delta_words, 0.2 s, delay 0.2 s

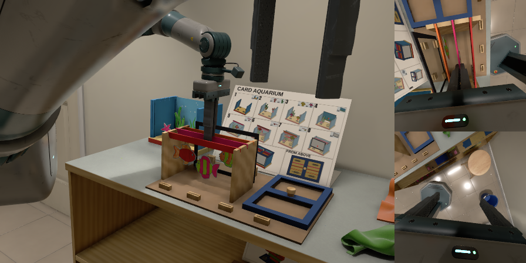R 113 40 405, 0 100 -1, 34 -1 -94, 128. L 48 268 935, 0 100 0, -56 0 -83, 3. Base. Camera 423, 1 26 96, 100 -5 0

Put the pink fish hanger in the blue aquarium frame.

R right 0 L up 103 away 1 tipaway 0 close 3 B500500500
